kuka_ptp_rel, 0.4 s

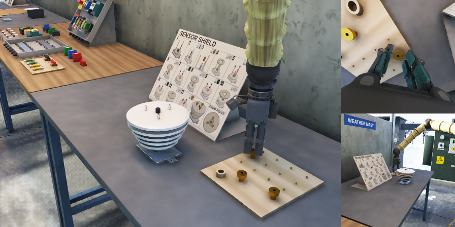R joints 117 54 19 87 -65 -45 -90, 715 -599 52, 0 0 -100, 98 21 0, 36. Torso joints 775. Camera -137 -812 555, 78 44 -43, 49 -87 0

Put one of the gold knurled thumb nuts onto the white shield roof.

PTP_REL {A1 -0.92, A2 -0.30, A3 0.21, A4 -0.44, A5 0.22, A6 0.55, A7 -0.10}
